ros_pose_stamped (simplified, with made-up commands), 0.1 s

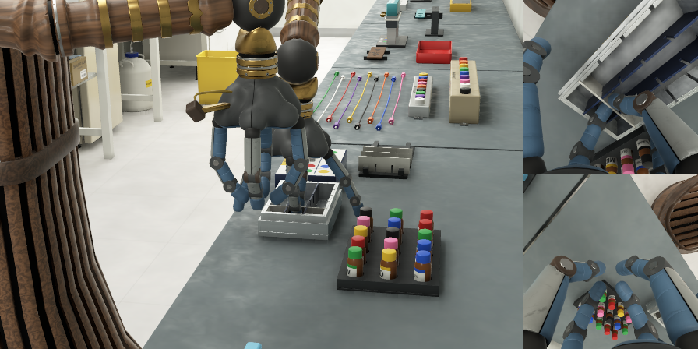R 488 -470 193, 0 0 -100, 0 100 0, 29, tips 0 -24 179, 24 0 179, 0 24 178, -24 0 178. L 508 -133 46, 0 -3 -100, 6 100 -3, 0, tips 0 8 177, 115 0 177, 0 -8 177, -118 0 176. Camera 676 -1697 625, -14 94 -31, 99 14 -2
right_pose: {position: {x: 0.4875, y: -0.4697, z: 0.1932}, orientation: {x: 0.000, y: -1.000, z: -0.001, w: 0.001}}
right_gripper: {position: 0.0288}
right_thumb: {thumb_x: 0.0000, thumb_y: -0.0243, thumb_z: 0.1789}
right_index: {index_x: 0.0241, index_y: 0.0000, index_z: 0.1785}
right_middle: {middle_x: 0.0000, middle_y: 0.0241, middle_z: 0.1785}
right_ring: {ring_x: -0.0241, ring_y: 0.0000, ring_z: 0.1785}
left_pose: {position: {x: 0.5084, y: -0.1332, z: 0.0460}, orientation: {x: 0.030, y: 0.999, z: -0.015, w: 0.001}}
left_gripper: {position: 0.0000}
left_thumb: {thumb_x: 0.0000, thumb_y: 0.0080, thumb_z: 0.1773}
left_index: {index_x: 0.1153, index_y: 0.0000, index_z: 0.1766}
left_middle: {middle_x: 0.0002, middle_y: -0.0079, middle_z: 0.1774}
left_ring: {ring_x: -0.1184, ring_y: 0.0000, ring_z: 0.1763}

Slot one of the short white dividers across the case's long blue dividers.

right_pose: {position: {x: 0.4875, y: -0.4698, z: 0.1932}, orientation: {x: 0.000, y: -1.000, z: -0.001, w: 0.001}}
right_gripper: {position: 0.0286}
right_index: {index_x: 0.0245, index_y: 0.0000, index_z: 0.1787}
right_middle: {middle_x: 0.0000, middle_y: 0.0245, middle_z: 0.1787}
right_ring: {ring_x: -0.0245, ring_y: 0.0000, ring_z: 0.1787}
left_pose: {position: {x: 0.5086, y: -0.1332, z: 0.0442}, orientation: {x: 0.030, y: 0.999, z: -0.015, w: 0.002}}
left_thumb: {thumb_x: 0.0000, thumb_y: 0.0081, thumb_z: 0.1774}
left_index: {index_x: 0.1154, index_y: 0.0000, index_z: 0.1766}
left_middle: {middle_x: 0.0001, middle_y: -0.0080, middle_z: 0.1774}
left_ring: {ring_x: -0.1180, ring_y: 0.0000, ring_z: 0.1765}
